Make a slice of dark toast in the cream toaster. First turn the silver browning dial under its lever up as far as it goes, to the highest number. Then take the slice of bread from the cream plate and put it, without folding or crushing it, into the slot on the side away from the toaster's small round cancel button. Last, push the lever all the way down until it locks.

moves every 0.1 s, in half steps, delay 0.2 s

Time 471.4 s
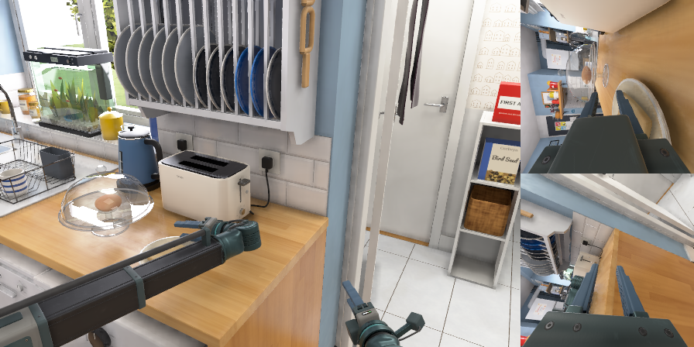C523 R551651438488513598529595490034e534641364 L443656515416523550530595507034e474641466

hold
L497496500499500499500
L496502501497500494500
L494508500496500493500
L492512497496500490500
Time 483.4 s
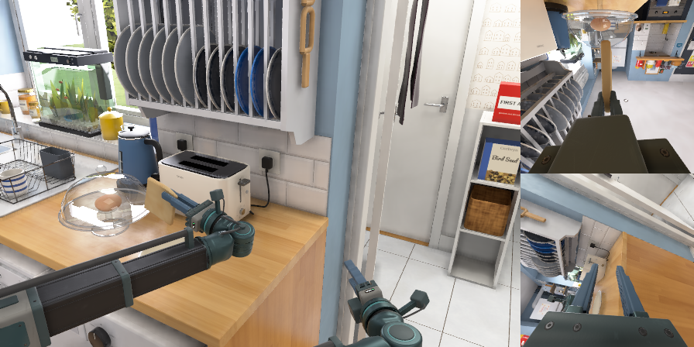C523 R551636438488512599529596492034e534628364 L441615494420478556442508419009e469628443

R499438499e513456507 L497440500e513456510
R496440499e513456507 L497442500e514456509
R496440499e513454507 L496442499e514454509
R497446500e514454509 L496448499e514454509
R499456499e514462509 L496458499e516462507
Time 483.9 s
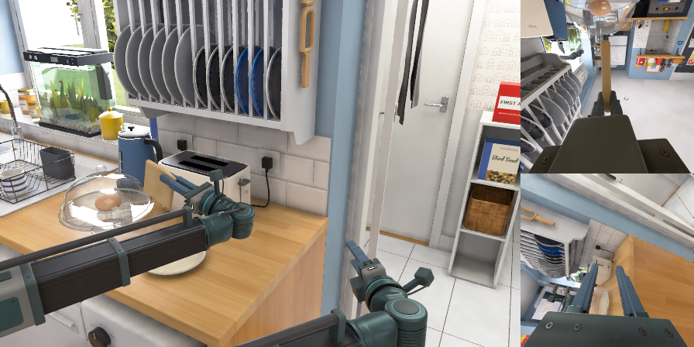C523 R551623438488512599529595492034e534616364 L441602494420478556442508419009e469616443

R497470500e514478509 L499472499e517478509
hold
L497492500
hold
hold
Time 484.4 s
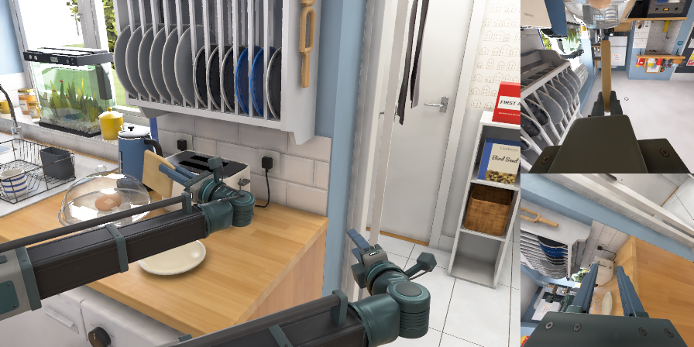C523 R551618438488514598529595490034e534608364 L441597494419480556442508419009e469608443

hold
hold
L499492513
L501492533501502499500
L504492558504506496500
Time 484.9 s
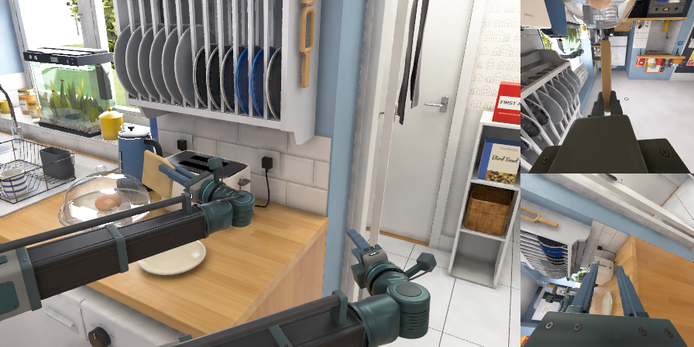C523 R551618438488514598529595490034e534608364 L441597494419480556442508419009e469608443

L505492579506508494500
L505492593507508493500
L504494600507508493500
L501494600507508493500
L497494599507510493500
